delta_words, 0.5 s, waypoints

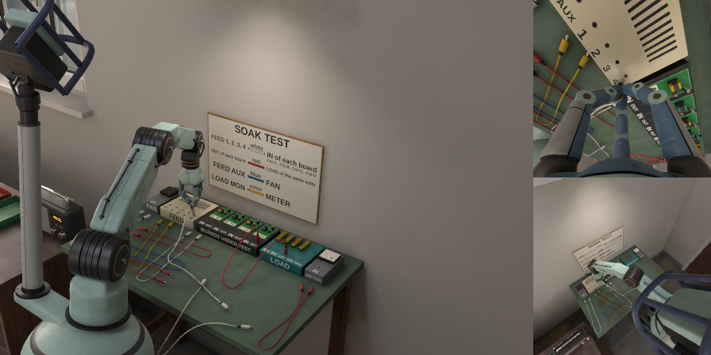R -242 1031 1830, 0 100 0, 100 0 -10, 2, tips 0 -8 146, 9 4 147, -8 4 146. Base. Camera 1131, 1 45 89, 100 -3 0

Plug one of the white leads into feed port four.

R right 7 up 3 away 3 tipaway 0 close 2t500502499i496499499m502499499 B500500500
